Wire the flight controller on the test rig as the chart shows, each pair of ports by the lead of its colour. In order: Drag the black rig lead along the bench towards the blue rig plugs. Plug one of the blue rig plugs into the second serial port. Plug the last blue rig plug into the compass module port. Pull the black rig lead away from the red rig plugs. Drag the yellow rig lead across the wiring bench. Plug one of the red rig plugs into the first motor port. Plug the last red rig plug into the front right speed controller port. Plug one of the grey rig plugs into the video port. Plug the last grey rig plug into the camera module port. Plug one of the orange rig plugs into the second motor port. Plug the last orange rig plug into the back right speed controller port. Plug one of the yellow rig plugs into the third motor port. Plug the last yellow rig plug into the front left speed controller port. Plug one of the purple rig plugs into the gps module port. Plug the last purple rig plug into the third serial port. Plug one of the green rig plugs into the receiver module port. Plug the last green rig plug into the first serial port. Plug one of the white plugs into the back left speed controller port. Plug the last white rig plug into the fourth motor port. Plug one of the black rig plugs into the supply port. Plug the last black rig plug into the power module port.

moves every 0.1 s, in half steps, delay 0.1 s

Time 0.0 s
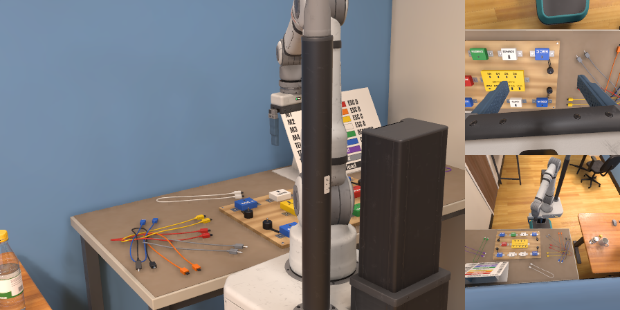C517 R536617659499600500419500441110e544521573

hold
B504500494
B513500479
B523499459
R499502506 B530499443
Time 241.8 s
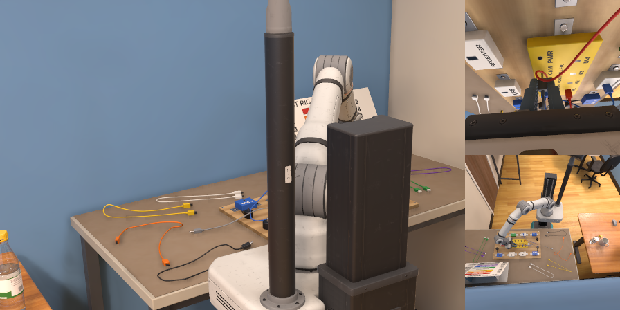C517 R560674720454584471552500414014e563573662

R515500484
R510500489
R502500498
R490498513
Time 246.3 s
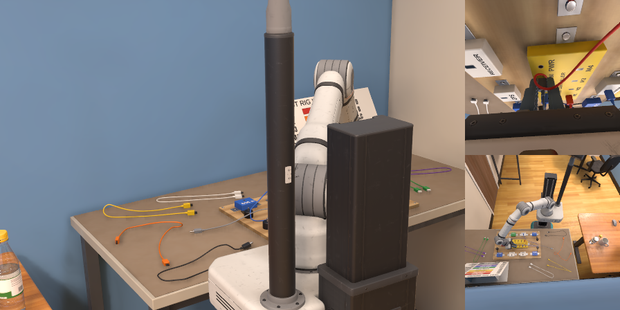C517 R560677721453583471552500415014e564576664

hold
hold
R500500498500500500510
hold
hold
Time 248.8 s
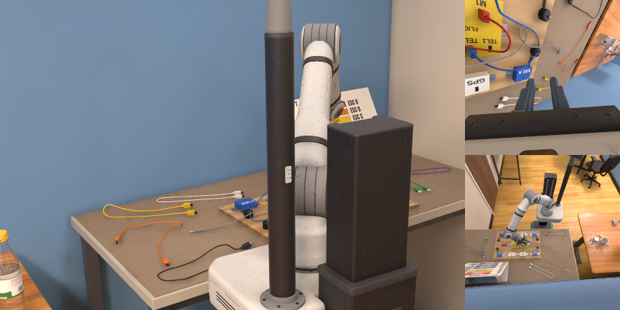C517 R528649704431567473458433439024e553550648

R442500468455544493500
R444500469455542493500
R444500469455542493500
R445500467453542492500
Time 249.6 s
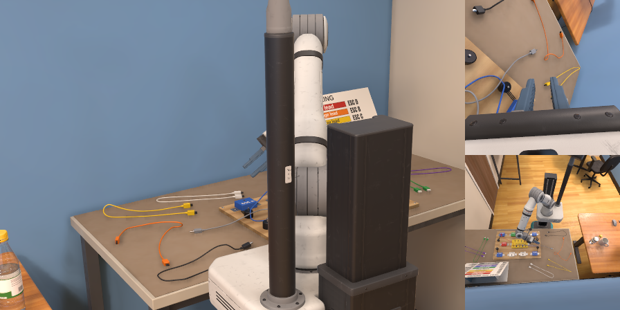C517 R505649691422558477438426524024e544544642

R442514468451538490500
R444522469451538492500
R444532469451538492500
R446542469451538490500
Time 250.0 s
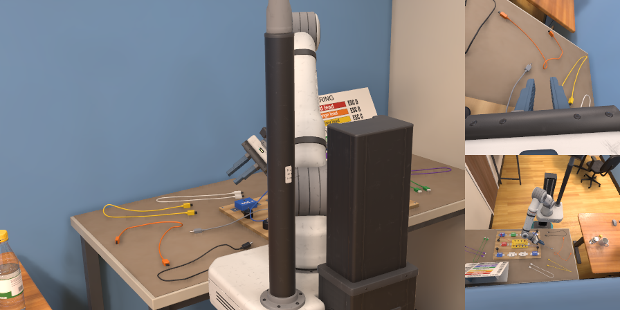C517 R493652684420556479446446565024e539543641

R450552474451536490500
R455560477451536490500
R460568481455534491500
R466572484461530492500
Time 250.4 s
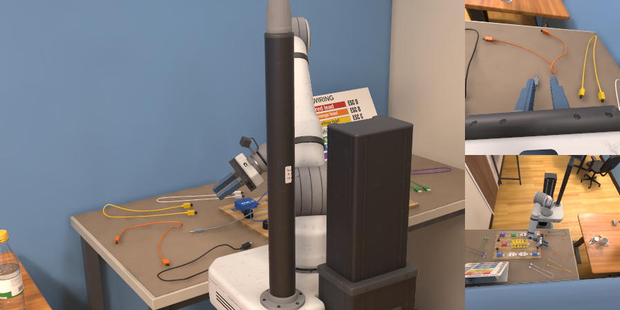C517 R482663678418554481464477591024e533547646

R471566491473522494500
R477556494483512495500
R487532496
R496512497498502500500
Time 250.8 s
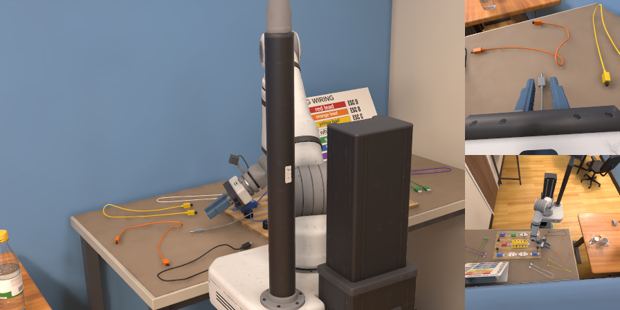C517 R476676676418554483479499598024e528556654

hold
hold
hold
hold
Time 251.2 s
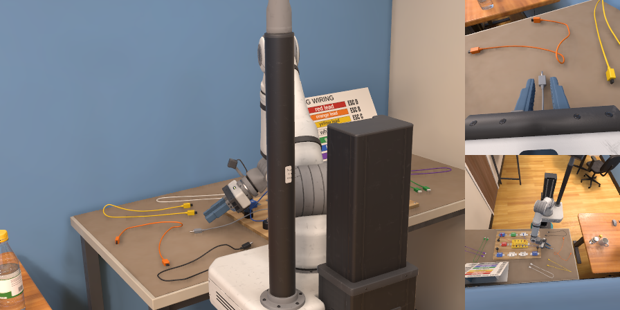C517 R475678676418554483480501598024e527557655

R486510498502500500500
R475524494
R469532493
R475532494
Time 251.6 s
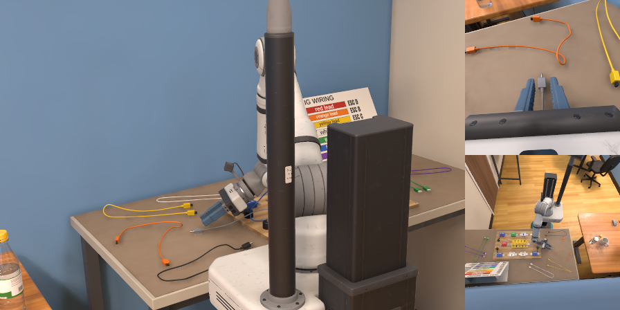C517 R472681675418554484480500598024e525559656

R485524495
R492518499
R498508500
hold
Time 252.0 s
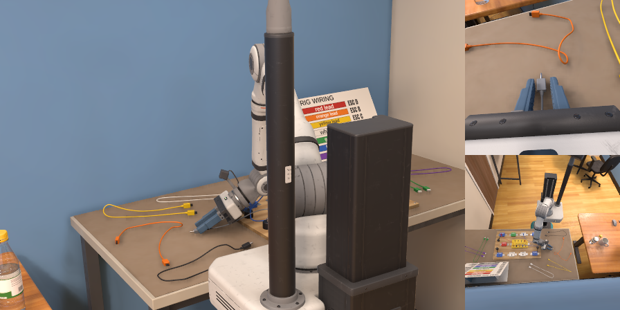C517 R469686674418554483480500598024e522563659

hold
R500500500500502500476
hold
hold
hold
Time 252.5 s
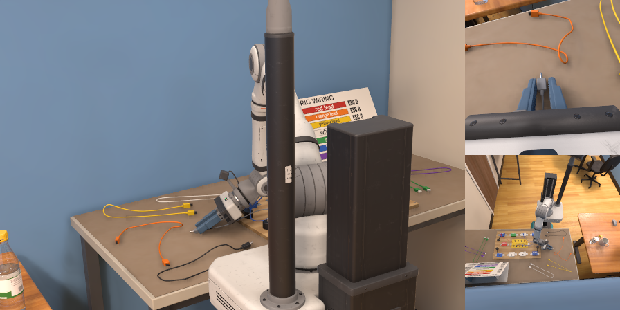C517 R469686674418554484481500598015e522563659

hold
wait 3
R502470498502498500500
R508436499506496501500
R520408501520492501500
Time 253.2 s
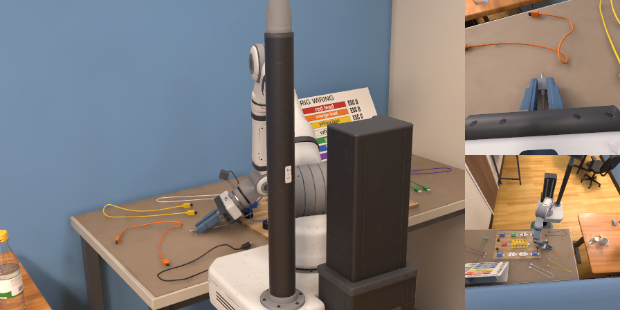C517 R469684674418554484481499598014e522562658

R532400505534486502500
R549400508544478503500
R567408509550474502500
R583424513553474500500
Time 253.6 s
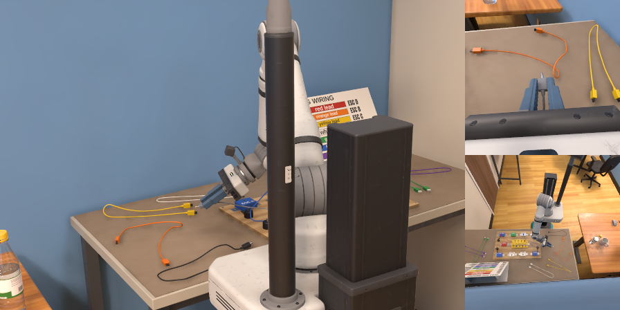C517 R475664675418557488471478593014e528546644

R591442515553474498500
R594462517553472496500
R596474518553470496500
R596484518554470495500
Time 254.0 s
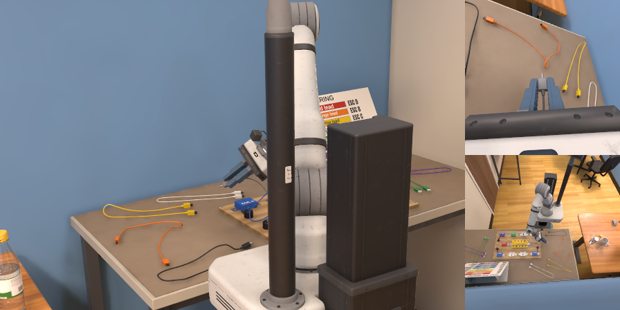C517 R494651678421561495455446571014e539536631

R594490517554470493500
R594496517552470490500
R594498517553468488500
R592500517551468486500
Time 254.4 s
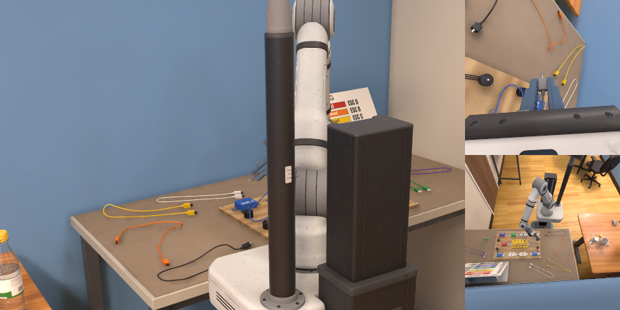C517 R514649682424565503440428535014e547534627

R592500517551468486500
R592502517549468484500
R594502517547466483500
R594500519546464481500
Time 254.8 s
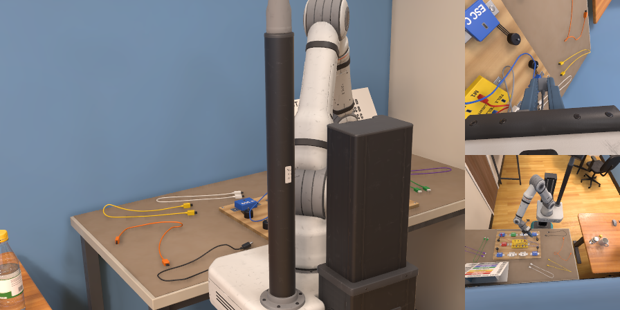C517 R533649685429570510429430493014e554534624

R596502518546464479500
R600504518544464477500
R602506519544464477500
R606510519542462476500
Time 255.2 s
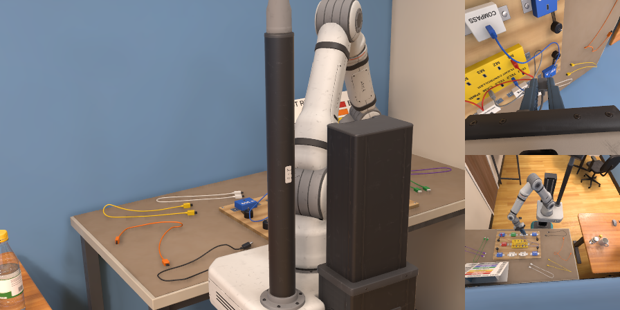C517 R553649689437576517427449454014e561535623

R610516520539462474500
R610530520537464474500
R602546521532466475500
R579562515526470478500
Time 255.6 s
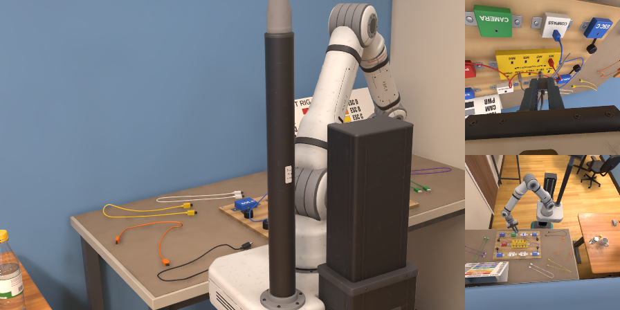C517 R576653692445580523437479425014e570539625

R551572510521476481500
R525572506514484486500
R510560504508492491500
R504536501
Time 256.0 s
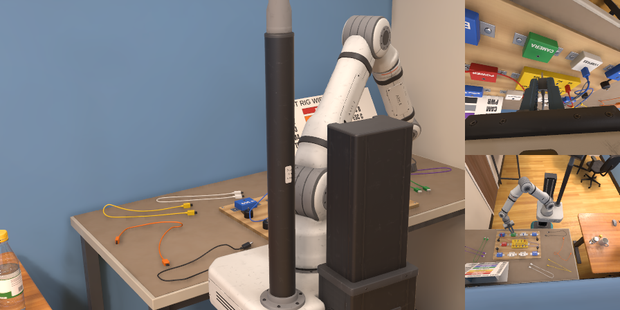C517 R588667695452583526451499413014e579546631

hold
R500500500500500500500
hold
hold
